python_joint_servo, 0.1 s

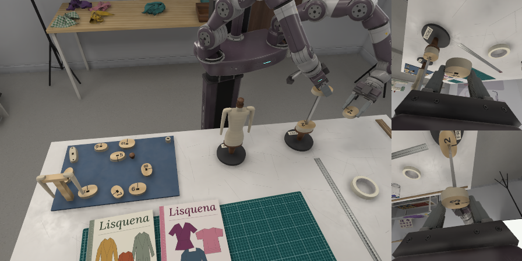R joints -29 29 9 104 -102 -30 66, 445 153 336, 16 65 -74, -97 25 0, 57. L joints 32 54 9 80 -132 -60 42, 513 301 221, 21 -63 -75, 95 31 0, 55. Torso joints 874. Base. Camera 1032 -646 975, -63 25 -73, 36 93 1
right.servo_j([-0.512, 0.498, 0.160, 1.807, -1.774, -0.523, 1.144])
right.gripper.move(0.057)
left.servo_j([0.557, 0.942, 0.150, 1.398, -2.301, -1.052, 0.740])
left.gripper.move(0.055)
torso.move(0.874)
base.move(0.000, 0.000, 0.000)

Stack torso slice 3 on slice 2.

right.servo_j([-0.512, 0.531, 0.219, 1.782, -1.656, -0.513, 1.009])
right.gripper.move(0.052)
left.servo_j([0.557, 0.942, 0.149, 1.397, -2.301, -1.052, 0.741])
left.gripper.move(0.050)
